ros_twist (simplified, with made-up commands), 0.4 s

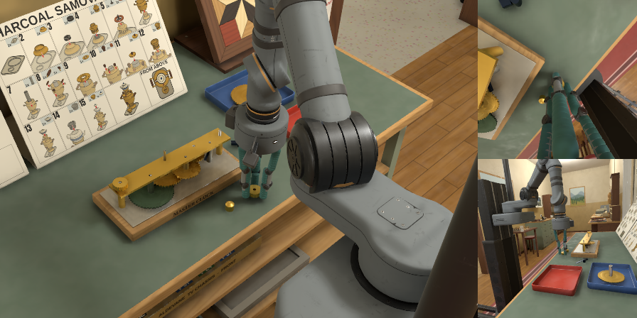R 472 -141 22, 0 0 -100, -26 -97 0, 26. Base. Camera -181 618 1017, 50 -54 -67, -70 -71 5

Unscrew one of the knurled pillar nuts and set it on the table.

twist: {linear: {x: 0.001, y: -0.001, z: -0.015}, angular: {x: 0.00, y: 0.00, z: -0.06}}
gripper: {position: 0.020}
cmd_vel: {linear: {x: 0.000, y: 0.000}, angular: {z: 0.000}}
